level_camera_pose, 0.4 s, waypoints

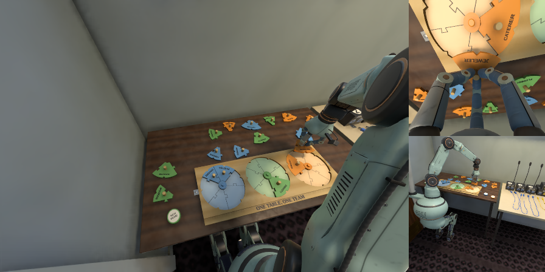R 469 506 391, 0 100 1, -86 -1 51, 7, tips 0 -13 146, 9 6 146, -10 6 146. Base. Head -13 50. Camera 1367, 0 76 65, 100 0 0
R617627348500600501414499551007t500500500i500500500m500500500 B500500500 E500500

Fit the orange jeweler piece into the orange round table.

R622626322500600500405500531000t500515492i480488487m520489487
